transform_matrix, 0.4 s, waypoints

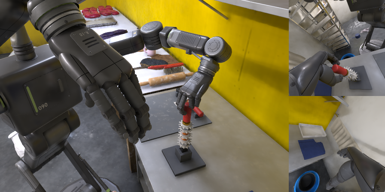R 551 -132 524, 0 0 -100, 100 0 0, 96, tips 15 -12 123, 21 106 124, 4 106 125, -13 107 122, -28 104 102. L 522 248 279, -1 0 -100, 28 96 0, 34, tips 15 -22 124, 24 -70 125, 6 -71 125, -10 -42 57, -22 -41 52. Base. Camera 750 -316 731, -50 67 -55, 82 58 -4
right matrix: 0.001 1.000 -0.003 0.551 1.000 -0.001 0.002 -0.132 0.002 -0.003 -1.000 0.524; gripper: 0.096; thumb: 0.015 -0.012 0.123; index: 0.021 0.106 0.124; middle: 0.004 0.106 0.125; ring: -0.013 0.107 0.122; little: -0.028 0.104 0.102
left matrix: -0.960 0.280 -0.008 0.522 0.280 0.960 0.003 0.248 0.008 0.001 -1.000 0.279; gripper: 0.034; thumb: 0.015 -0.022 0.124; index: 0.024 -0.070 0.125; middle: 0.006 -0.071 0.125; ring: -0.010 -0.042 0.057; little: -0.022 -0.041 0.052
base: 0.000 0.000 0.000

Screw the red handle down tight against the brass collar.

right matrix: 0.001 1.000 -0.003 0.550 1.000 -0.001 0.002 -0.131 0.002 -0.003 -1.000 0.524
left matrix: -0.831 -0.556 0.004 0.521 -0.556 0.831 -0.003 0.249 -0.002 -0.005 -1.000 0.281; gripper: 0.035; thumb: 0.015 -0.021 0.124; index: 0.024 -0.072 0.125; middle: 0.006 -0.072 0.126; ring: -0.010 -0.039 0.064; little: -0.021 -0.040 0.059
